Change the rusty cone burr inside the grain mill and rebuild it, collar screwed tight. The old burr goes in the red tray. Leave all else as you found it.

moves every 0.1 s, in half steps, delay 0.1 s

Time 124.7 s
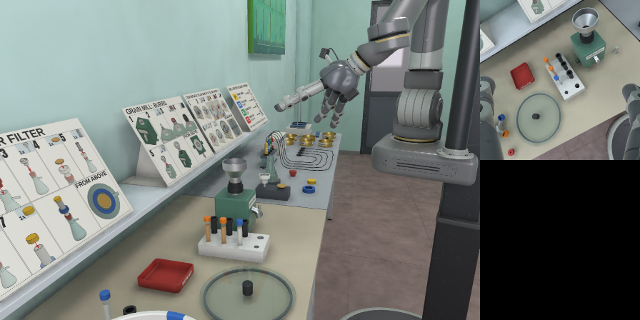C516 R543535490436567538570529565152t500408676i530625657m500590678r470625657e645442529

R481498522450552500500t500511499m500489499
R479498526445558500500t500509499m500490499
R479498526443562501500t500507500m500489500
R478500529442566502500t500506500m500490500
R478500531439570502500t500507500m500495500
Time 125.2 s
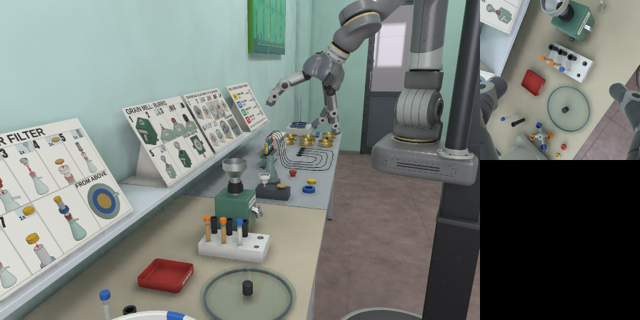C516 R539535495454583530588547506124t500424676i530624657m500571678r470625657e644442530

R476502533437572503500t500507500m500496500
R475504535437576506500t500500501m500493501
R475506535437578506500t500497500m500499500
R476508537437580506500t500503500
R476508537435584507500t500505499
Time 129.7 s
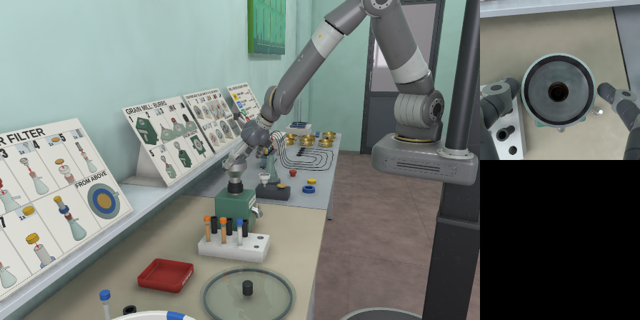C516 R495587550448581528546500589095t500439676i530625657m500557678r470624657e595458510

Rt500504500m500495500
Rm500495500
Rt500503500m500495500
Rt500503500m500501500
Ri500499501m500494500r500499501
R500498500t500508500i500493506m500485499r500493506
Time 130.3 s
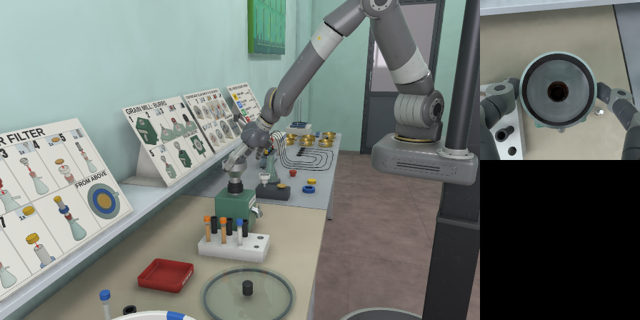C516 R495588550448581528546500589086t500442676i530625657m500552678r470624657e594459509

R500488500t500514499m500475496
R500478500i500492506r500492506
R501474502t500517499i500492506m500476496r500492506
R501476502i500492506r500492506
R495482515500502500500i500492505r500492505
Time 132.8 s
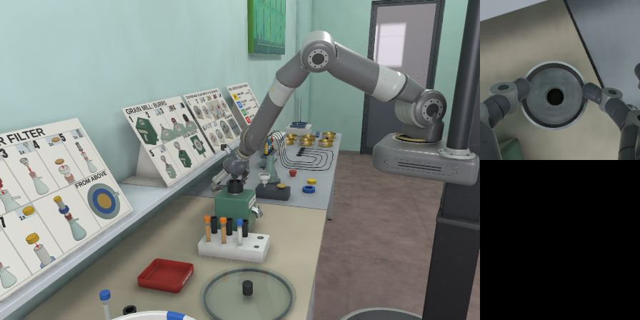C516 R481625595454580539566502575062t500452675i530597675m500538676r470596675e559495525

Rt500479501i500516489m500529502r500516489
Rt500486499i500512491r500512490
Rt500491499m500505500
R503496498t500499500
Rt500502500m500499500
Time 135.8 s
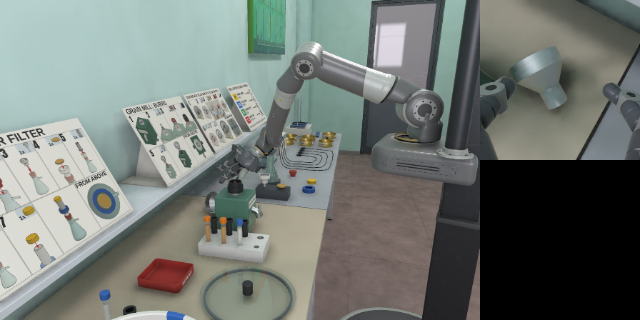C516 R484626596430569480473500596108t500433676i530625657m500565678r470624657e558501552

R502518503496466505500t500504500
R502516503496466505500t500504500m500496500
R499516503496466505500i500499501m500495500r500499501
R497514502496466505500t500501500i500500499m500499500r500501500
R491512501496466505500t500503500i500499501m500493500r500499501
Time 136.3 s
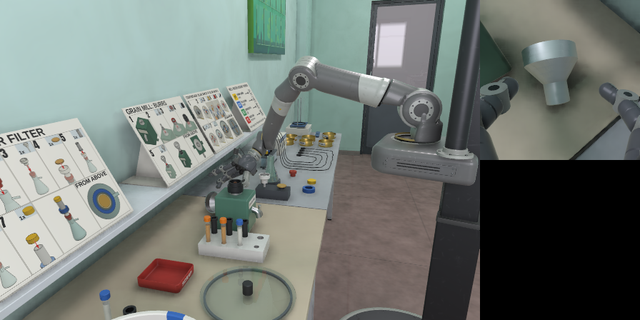C516 R485631596438565456442500582099t500437676i530625657m500559678r470624657e559512567

R489508498496468505500t500501500i500501499m500501500r500501500
R486506493497472502500
R482504490498480501500
R488502493498490501500
hold
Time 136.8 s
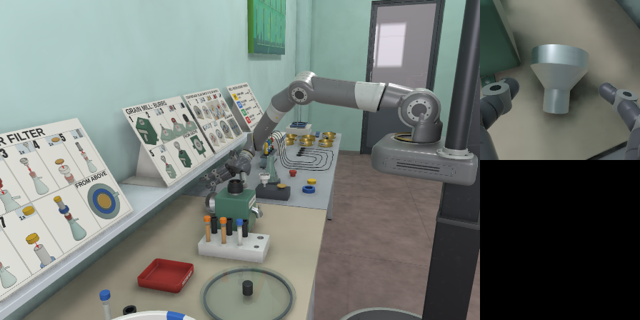C516 R481632595449562440424500564098t500438676i530623659m500559678r470625656e560525575

R500498500500500500500i500503497
hold
R499500498
R493506493e494506487
R486510485
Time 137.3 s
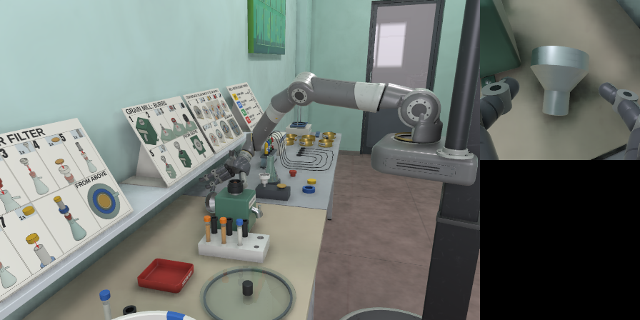C516 R481632594450562440423500564098t500437676i530622659m500559678r470625656e560526575

R480514477500502500500
R478514474
R481514474501504502500
R482514476
R484512479500502500500
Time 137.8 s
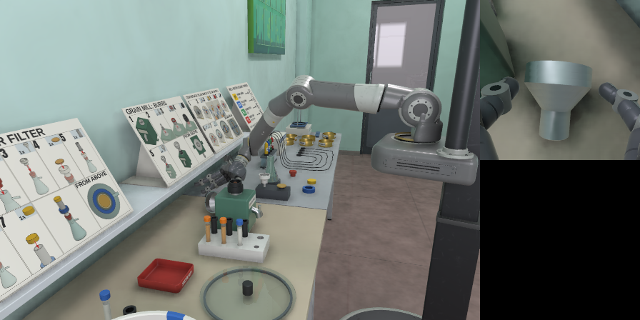C516 R475636588448562441425500566098t500437676i530622659m500559678r470625656e558528571

R487510484
R491506489
R493504493
R497502495
R499500498500502500500
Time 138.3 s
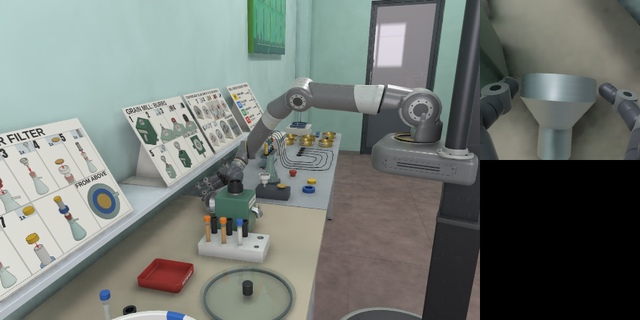C516 R472639584448562441425500566098t500437676i530622659m500559678r470625656e556530569

hold
Rt500504500i500502498m500496500
Rt500505500m500495500
Rm500495500
Rt500503500i500503497m500495500
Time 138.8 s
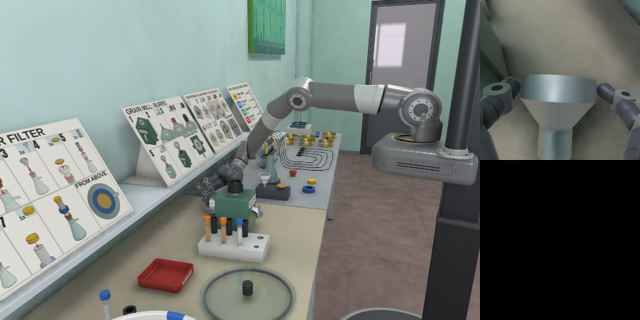C516 R472639584447562441426500567092t500441676i530621660m500556678r470625656e556530569

Rt500502500m500495500
Rt500502500m500495500
Rt500503500m500495500
Rt500501500r500499501
Rt500506500i500501499m500489499r500494505
Rt500511500i500496503m500482498r500493506
Rt500512500i500493505m500482498r500493506
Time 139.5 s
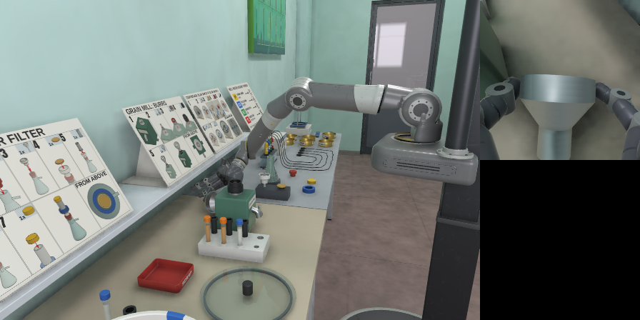C516 R472638584447562441426500567084t500442676i530620661m500550678r470622659e556530569

Rt500514500i500493505m500481498r500492506
Rt500514499i500496503r500492506
Ri500499500r500492506
Ri500501499m500480497r500492505
Ri500501499r500492505
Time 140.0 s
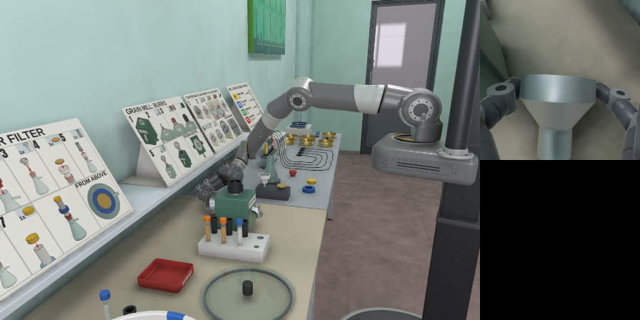C516 R472638584448562441426500567082t500444676i530606671m500550678r470611668e556530569

Rr500492505
Rr500492504
hold
R501498502
R511492509r500496502
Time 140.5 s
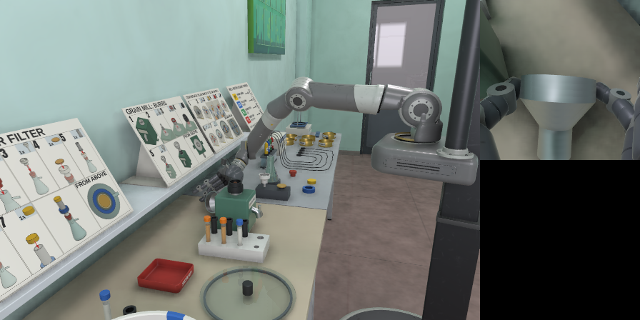C516 R472638584448562441426500567082t500444676i530603673m500550678r470599675e556530569

R522484519
R538484525
R550492525e509480513
R554498517e507482510
R551502505
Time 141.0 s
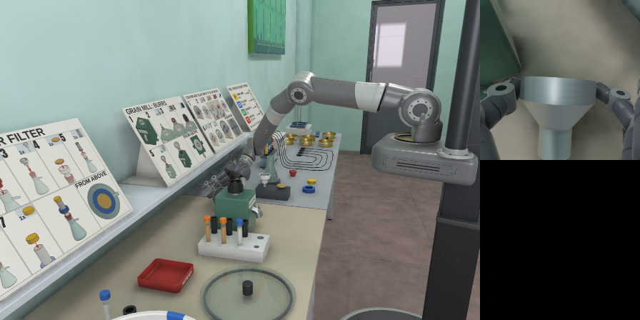C516 R482636590447562442426500567082t500444676i530603673m500550678r470595676e558525572

R540506495
R528508491
R516510492
R507508496
R503506498
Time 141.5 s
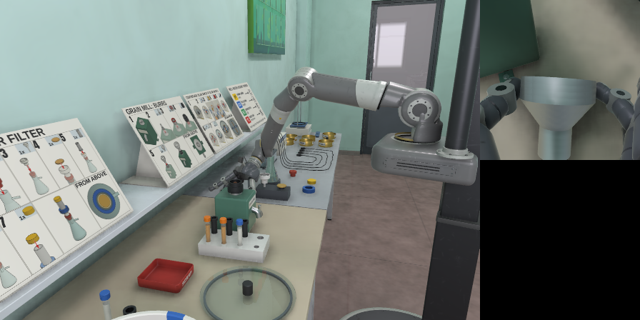C516 R490638589447561441426500567082t500444676i530603673m500550678r470595676e559521573

Rt500510500i500504498m500485499r500499500
Rt500503500i500501499m500495500r500499500
Rt500499500i500499500m500501500r500501500
Rt500498500i500499501m500502500r500501500
Rt500497500i500496502m500503500
Rt500496500m500504500
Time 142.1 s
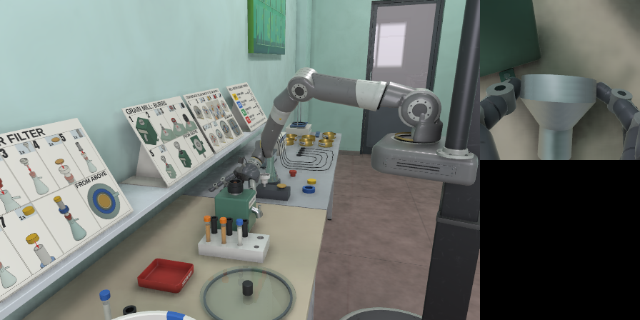C516 R490638588447562441426500567087t500442676i530604673m500552678r470596676e559522573

Rt500492500i500511493m500509500r500514492
Rt500495500i500516489r500517490
Rt500498500i500514490m500505500r500516490
Ri500511492r500516489
R500500500502500499500i500510492r500513490
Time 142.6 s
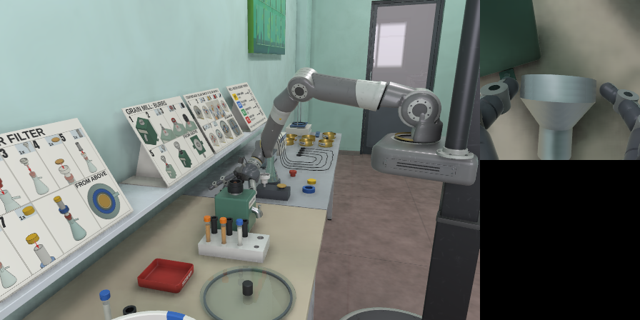C516 R490638588447562441426500567101t500436676i530615665m500561678r470612667e559522573

R499498498511500491500
R498496497521500481500i500504496r500503497
R496494493527498475500i500502498r500505496
R497496495527498475500r500503497
R496496498528500477500r500504496e479482421
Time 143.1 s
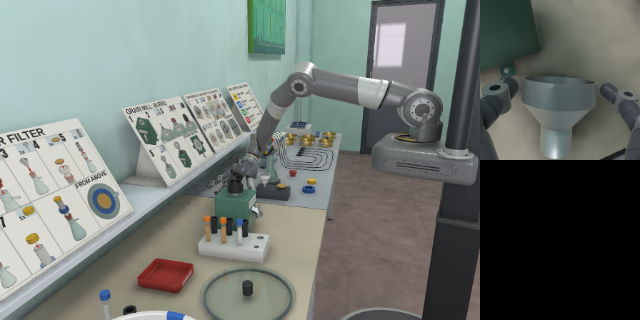C516 R490638588458577452425500566101t500437676i530624657m500561678r470623659e556517563

R498496497528500474500r500502498
R496496493528500474500
R494498494528500477500
R495498496528498477500
R497498495527498475500
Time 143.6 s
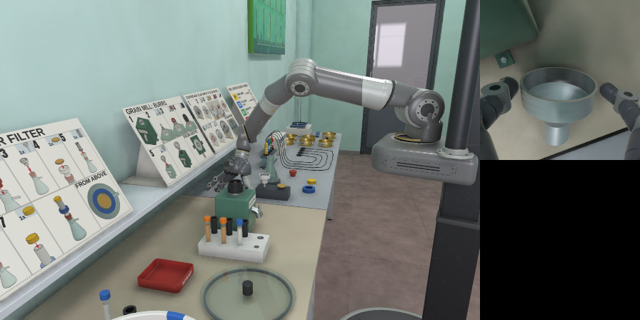C516 R489638588477594474426500567101t500437676i530624657m500561678r470625656e552514543

R497498495527500475500
R495498496528500477500
R497500495530498476500
R497500495526500478500
R498500497516500485500
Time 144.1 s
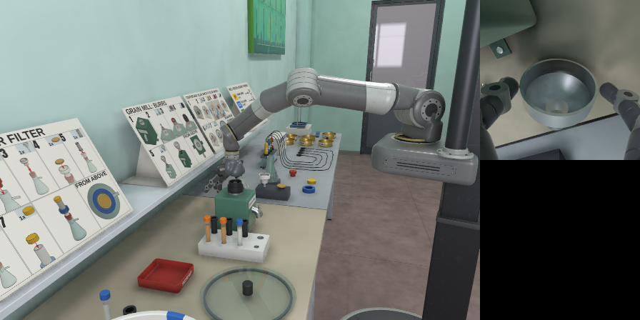C516 R489637587497600497425500567101t500437676i530624657m500561678r470625656e549521526

Re499520484
hold
hold
Rt500504500m500496500
R498500501t500505500
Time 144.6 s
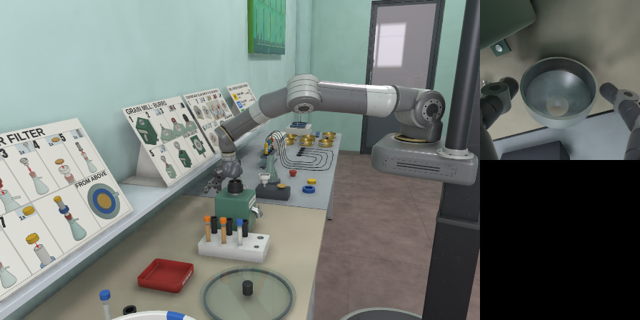C516 R489637587504600504425500567100t500437676i530624657m500561678r470625656e549525521

Rm500496500
Rt500503500m500495500
Rt500502500
Rt500502500m500495500
Rt500503500m500495500
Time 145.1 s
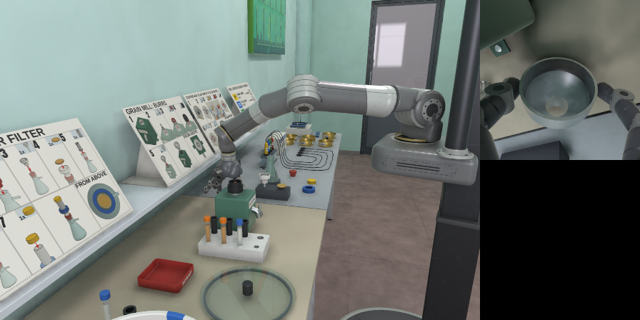C516 R489637587504600504425500567089t500441676i530624657m500554678r470625656e549526521

Rt500503500m500495500
Rt500499500m500500499
Rt500503500i500498501m500493499r500498502
Rt500509500i500493506m500485499r500493506
Rt500514500i500492506m500480498r500493506
Ri500492506r500492506
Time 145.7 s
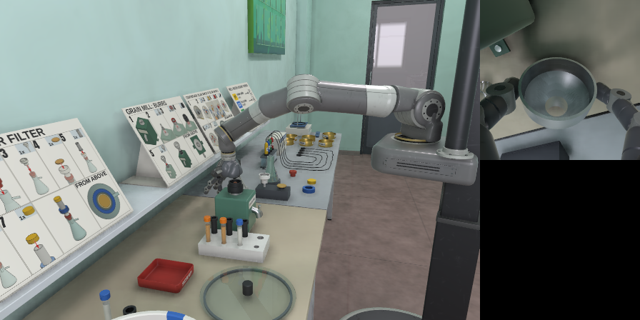C516 R489637587504600504425500567083t500443676i530620660m500549678r470621660e549526521

Rt500516499i500492506m500479497r500492506
Rt500515499i500492505r500492506
Ri500492505r500492505
Ri500492505r500492505
Ri500492504r500492505
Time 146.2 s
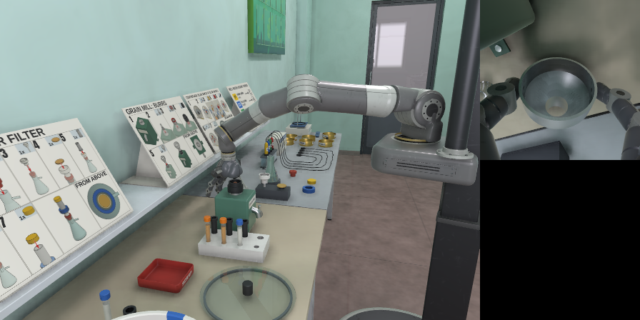C516 R489637587504600504425500567082t500444676i530608669m500549678r470609669e549526521

Ri500493504r500492505
Ri500493504r500492505
R500494500
R500486500i500495503r500497501
R501482502496502505500
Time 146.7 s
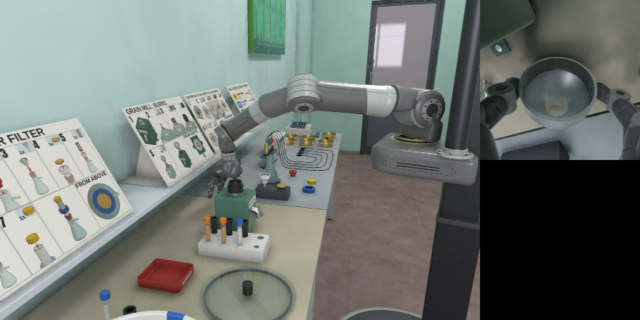C516 R489637587504600504425500567082t500444676i530598674m500549678r470599675e549525521

R503484501491504508500
R504482502487508513500i500498501r500497501
R504482502484510515500
R503482505482512519500
R502484506480516520500
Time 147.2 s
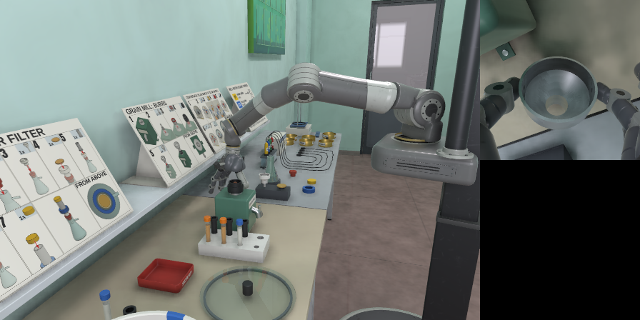C516 R489632587492599493430500571082t500444676i530595676m500550678r470595676e550517525

R500484507480518520500
R499486510481518522500
R498488511482520524500
R496488512483522525500
R494490516485522524500e509484532
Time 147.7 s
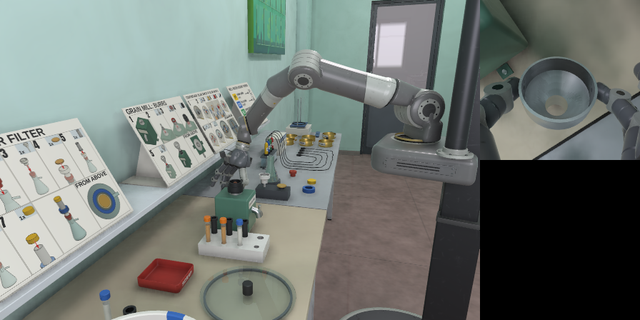C516 R488628589468593479444500583082t500444676i530595676m500550678r470595676e553508536

R492492517485520524500e508490531
R491496515486520526500
R491496515487522528500
R493498514489522527500
R493500514489522527500
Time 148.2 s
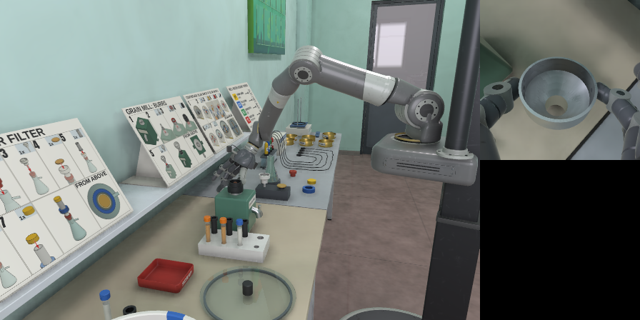C516 R485627594442578477462500593082t500444676i530595676m500550678r470595676e555504545

R492502513492520527500
R492504513493518529500
R493504512493518529500
R495506511494518528500
R496508505495516529500
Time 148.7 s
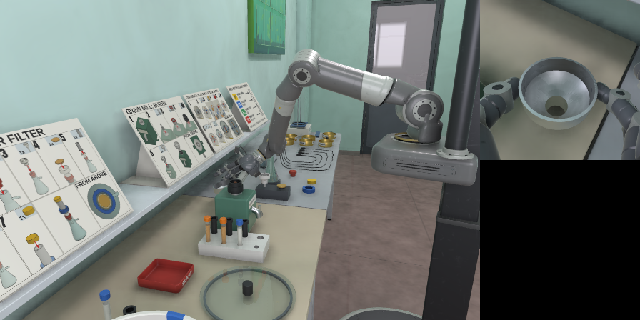C516 R482627598420558484480500598082t500444676i530595676m500550678r470595676e556507553

R499510506494512528500
R499508503497508521500
R501504502497506514500
R500500500498502508500
hold
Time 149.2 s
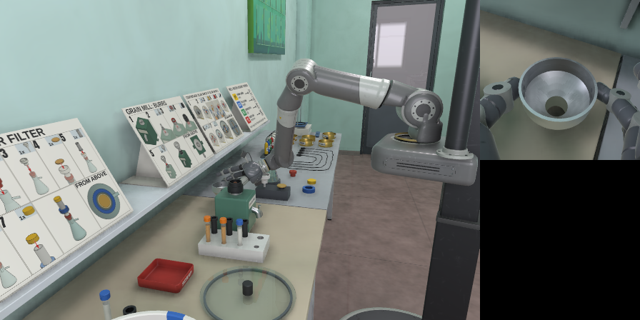C516 R481629599410541490489500599082t500444676i530595676m500550678r470595676e555514558

R500500500
hold
hold
R500504500
R500508500
R500508500
